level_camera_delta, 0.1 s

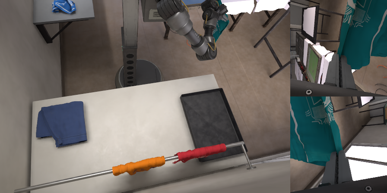R 630 957 1031, 81 58 8, 57 -82 6, 2. L 609 957 1237, 82 57 8, -57 82 -6, 2. Base. Camera 2089, 6 91 40, 100 -7 0

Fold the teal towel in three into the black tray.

R499499499500500500501 L499499499500500500498 B500500453
